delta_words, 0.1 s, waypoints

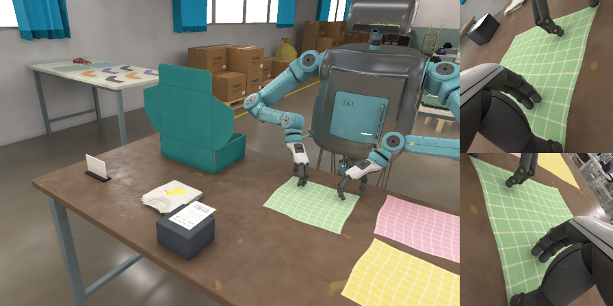R 284 578 1047, 0 100 0, 11 0 -99, 60, tips 15 9 124, 21 84 125, 4 84 125. L 449 577 942, -2 100 0, 96 2 28, 60, tips 15 -9 124, 21 -84 125, 4 -85 126. Base. Camera 1395, 1 42 91, 100 -3 0

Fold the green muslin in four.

R down 4 tipaway 0 close 1t500500500i500500500m500500499 L down 4 tipaway 0 close 1t500499500i500500500m500500500 B500500500
